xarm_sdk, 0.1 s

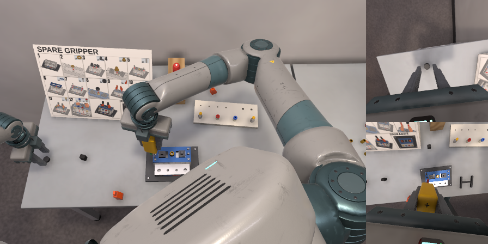R 422 17 220, 0 0 -100, -53 -85 0, 42. L 570 408 36, 0 0 -100, 96 -29 0, 39. Base. Camera 72 36 1053, 42 -15 -90, -31 -95 1
right.set_servo_cartesian([422.2, 17.5, 219.7, -179.8, -0.2, -31.8])
right.set_gripper_position(277)
left.set_servo_cartesian([569.9, 407.8, 35.8, -180.0, 0.1, 72.9])
left.set_gripper_position(262)
base.move(0.0, 0.0, 0.0)

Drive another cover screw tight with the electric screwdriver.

right.set_servo_cartesian([421.5, 18.0, 209.2, -179.8, -0.1, -32.1])
right.set_gripper_position(211)
left.set_servo_cartesian([569.8, 407.7, 35.8, -179.9, 0.0, 72.9])
base.move(-0.1, 0.0, 0.0)
